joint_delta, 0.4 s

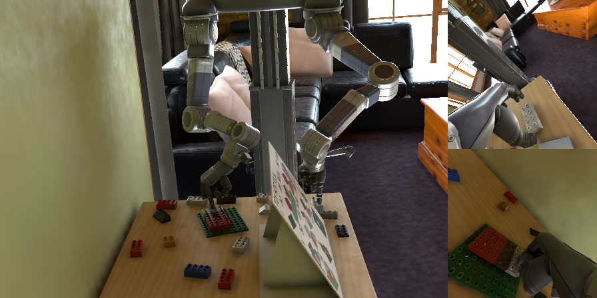R joints 1 18 -46 76 -23 -100 106, 437 -115 44, 0 -1 -100, 41 -91 1, 0, tips 21 44 80, 16 57 127, 6 43 75, -10 40 66, -22 39 60. L joints 39 60 -110 69 94 -89 -137, 351 194 46, -1 -1 -100, 99 16 -1, 76, tips 15 -1 124, 24 -92 125, 7 -92 125, -10 -40 66, -22 -39 60. Torso joints 648. Base. Camera 2009 309 777, -92 -22 -32, -21 97 -8

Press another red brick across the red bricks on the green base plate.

R512492505526492483487500t500500500i501492498m500500500r500500499l500500500 L500499499499499501499500t500500500i500500500m500500500r500500500l500500499 B500500500
